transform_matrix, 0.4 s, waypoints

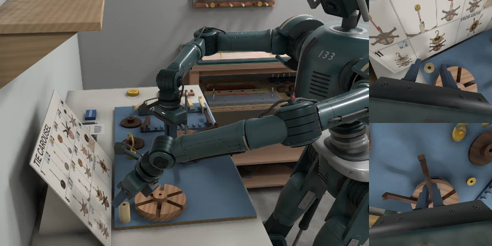R 503 -142 81, -3 -2 -100, 41 -91 1, 11. L 686 132 87, 43 -41 -80, -70 -72 -1, 48. Base. Camera 759 1068 756, -22 -87 -44, -97 24 1
right matrix: 0.910 0.413 -0.028 0.503 0.413 -0.911 -0.020 -0.142 -0.034 0.007 -0.999 0.081; gripper: 0.011
left matrix: 0.573 -0.698 0.430 0.686 -0.563 -0.716 -0.412 0.132 0.596 -0.006 -0.803 0.087; gripper: 0.048
base: 0.000 0.000 0.000

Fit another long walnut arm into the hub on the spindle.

right matrix: 0.913 0.406 -0.023 0.503 0.406 -0.914 -0.014 -0.142 -0.026 0.003 -1.000 0.082; gripper: 0.026
left matrix: 0.572 -0.697 0.432 0.687 -0.564 -0.717 -0.409 0.131 0.595 -0.009 -0.804 0.088
base: 0.000 0.000 0.001
